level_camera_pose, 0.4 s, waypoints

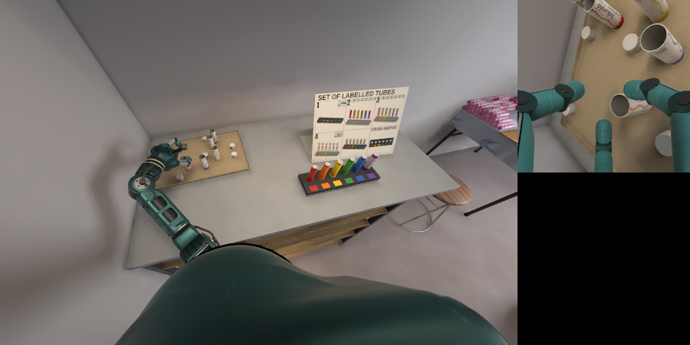R -327 536 493, 8 64 76, -6 77 -64, 47, tips 0 -31 152, 28 16 152, -28 16 153. Base. Head -18 53. Camera 641, 0 80 59, 100 0 0
R418634373508564576494577436047t500500500i500500500m500500500 B500500500 E500500

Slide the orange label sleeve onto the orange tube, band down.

R418640374508564576494577436047
